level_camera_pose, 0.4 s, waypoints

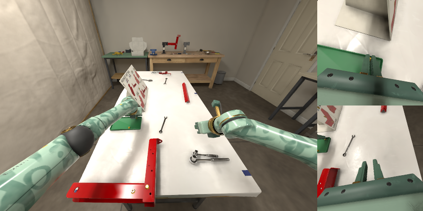R 201 385 368, -14 74 66, 98 -1 21, 18. L -165 503 583, -3 84 54, 100 0 6, 5. Base. Head 0 35. Camera 533, 0 57 82, 100 0 0
R550596342486574566598499521018 L459626396497584554600500506005 B500500500 E500500

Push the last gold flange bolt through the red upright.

L459625396497584554600500506000
